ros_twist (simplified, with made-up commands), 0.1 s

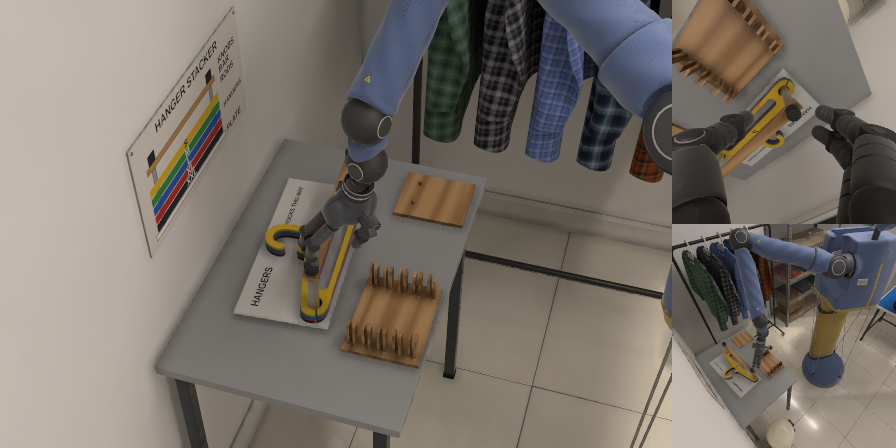R 312 -809 1016, 11 -26 -96, 96 -24 18, 80, tips 0 -52 177, 15 50 178, -15 50 178. Base. Camera 1211 302 2504, -45 -55 -71, -75 66 -3

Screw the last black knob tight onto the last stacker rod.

twist: {linear: {x: -0.048, y: 0.111, z: 0.064}, angular: {x: -0.63, y: -0.25, z: -0.01}}
gripper: {position: 0.080}
thumb: {thumb_x: 0.000, thumb_y: 0.000, thumb_z: 0.000}
index: {index_x: 0.000, index_y: 0.000, index_z: 0.000}
middle: {middle_x: 0.000, middle_y: 0.000, middle_z: 0.000}
cmd_vel: {linear: {x: 0.000, y: 0.000}, angular: {z: 0.00}}
